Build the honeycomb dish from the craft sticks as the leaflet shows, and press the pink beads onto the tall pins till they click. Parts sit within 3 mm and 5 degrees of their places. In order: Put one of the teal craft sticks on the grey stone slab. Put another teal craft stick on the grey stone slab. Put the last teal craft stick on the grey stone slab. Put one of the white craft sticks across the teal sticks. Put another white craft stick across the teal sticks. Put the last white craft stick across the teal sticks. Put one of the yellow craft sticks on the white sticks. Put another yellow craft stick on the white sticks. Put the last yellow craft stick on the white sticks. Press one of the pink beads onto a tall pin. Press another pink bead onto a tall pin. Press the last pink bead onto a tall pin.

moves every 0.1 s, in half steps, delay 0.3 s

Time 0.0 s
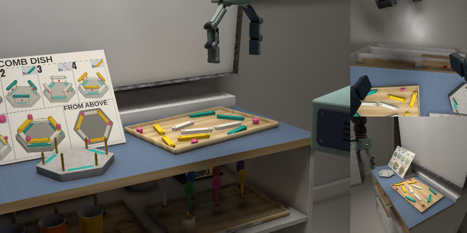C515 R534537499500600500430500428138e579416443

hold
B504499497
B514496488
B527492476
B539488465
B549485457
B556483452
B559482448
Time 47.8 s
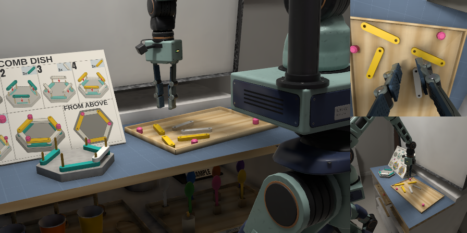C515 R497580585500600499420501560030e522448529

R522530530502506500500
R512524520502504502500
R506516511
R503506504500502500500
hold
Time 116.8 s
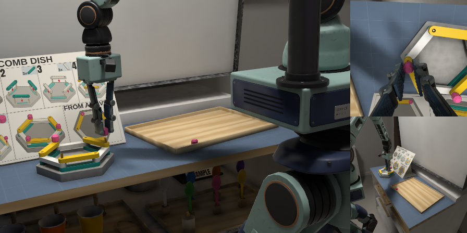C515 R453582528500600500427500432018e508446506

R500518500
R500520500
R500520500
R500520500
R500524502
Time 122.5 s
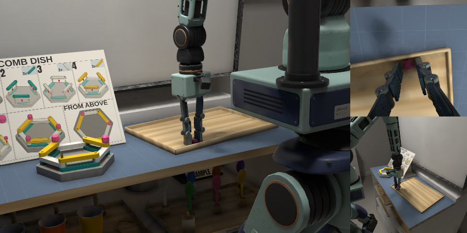C515 R511598551500600500423500436027e528444532

hold
hold
hold
hold
hold
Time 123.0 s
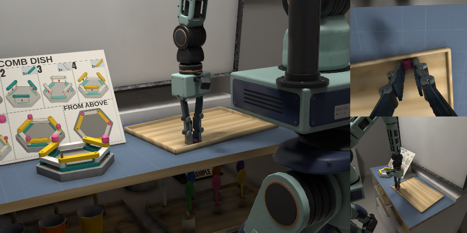C515 R511598551500600500423500436018e528444532

R500484500
R500466500500498500500
R495446497500494500500
R488434492500492500500
R465430478500486500500
R440438465500480500500
R422458454500476498500
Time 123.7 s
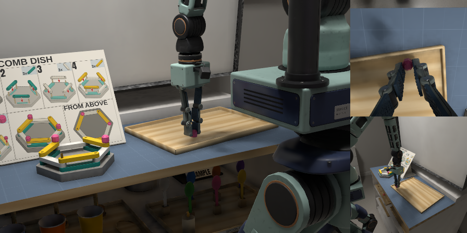C515 R510587551500600500425500434018e533436525

R414480448498476498500
R409492445498474500500
R409498445500474500500
R409500445500474502500
R408500447500472502500
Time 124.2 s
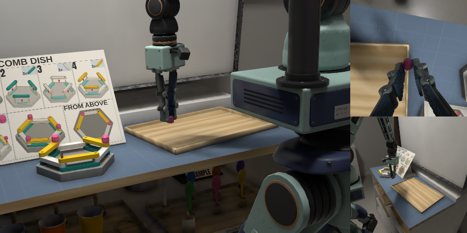C515 R490578538500600500441500419018e528433514

R410500447500472500500
R409500445500472502500
R410502447498472502500
R409502445498472502500
R412502446500474500500
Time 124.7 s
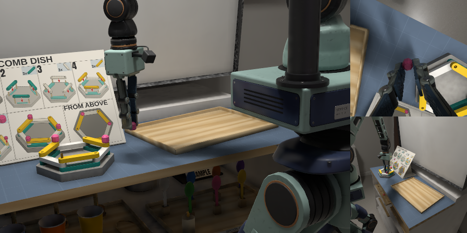C515 R465578523501600501464501407018e517438508

R414504446500476502500
R417506451500478502500
R426508458500482502500
R440508463500486502500
R451510469500490502500
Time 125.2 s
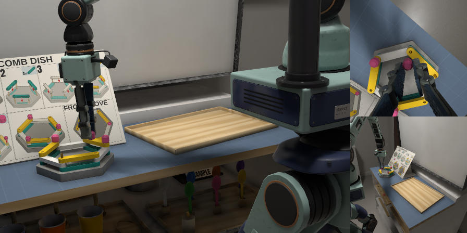C515 R441578509501600500487500401018e505448503

R465510480500492502500
R477508488
R489504494
hold
R500500500
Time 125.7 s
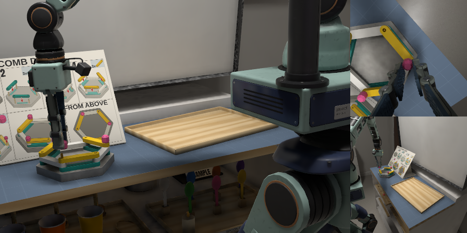C515 R430581502500600500496500400018e498456500

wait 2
R500502502
R500506502
R500512502
R500516500
R500518500
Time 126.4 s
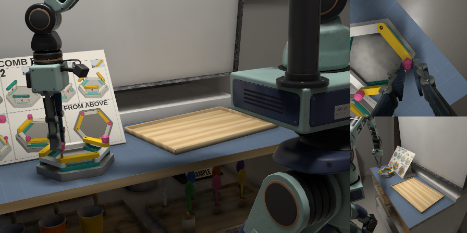C515 R429581502500600500496500400018e498457500

R500518500
R500520500
R500520500
R500522500
R500528500
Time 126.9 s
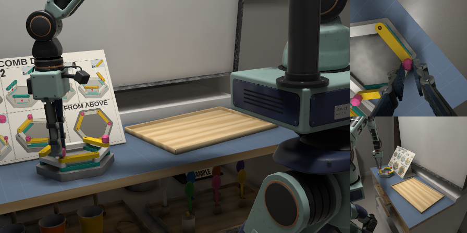C515 R429586502500600500496500400018e497459500

R500526500
hold
hold
hold
R502512500
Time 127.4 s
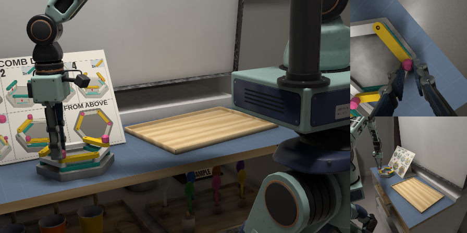C515 R429587502500600500496500400018e496460500

R502506500
R502502500
R502498500
hold
hold
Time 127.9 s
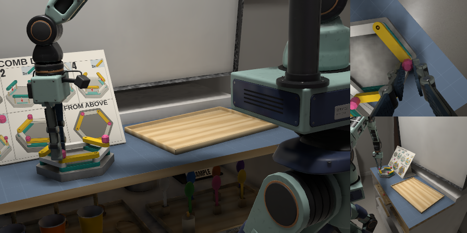C515 R429587502499600500496500400018e496460500

R500498500500498498512
hold
R500498500500500500500
hold
R500492500
R500480500
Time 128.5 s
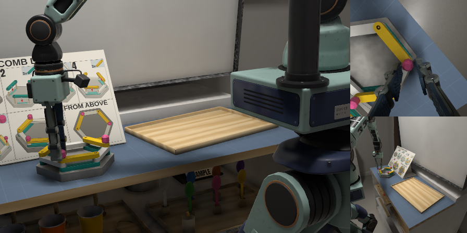C515 R429587502500600500497500400030e496460500

R500462500
R502444500
R510430498500500500530
R526422497
R540426494
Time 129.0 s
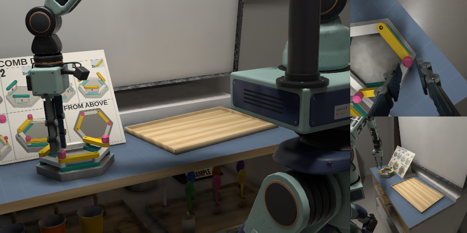C515 R429579502500600500496500400030e499455500

R549442492
R551460492
R547474493
R540484494
R528490496
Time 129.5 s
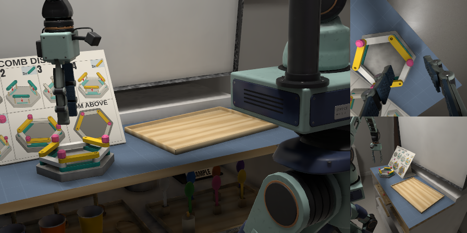C515 R440562500499600500497500400060e511440498

R518494498
hold
hold
hold
hold
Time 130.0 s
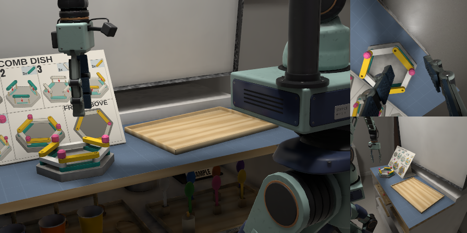C515 R447559499499600500497500400060e517435497

hold
hold
hold
hold
hold
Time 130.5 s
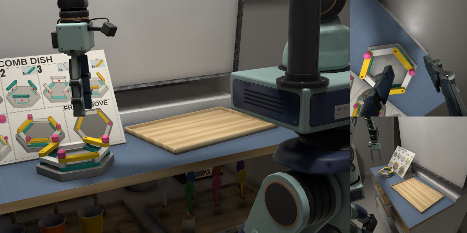C515 R447559499500600500497500400060e516436497

hold
hold
hold
hold
hold
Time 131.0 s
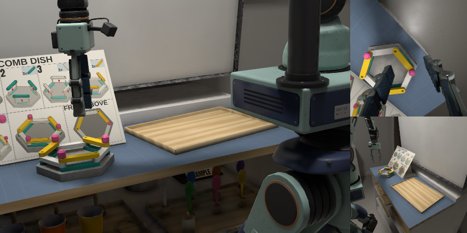C515 R447559499500600500497500400060e516436497

done
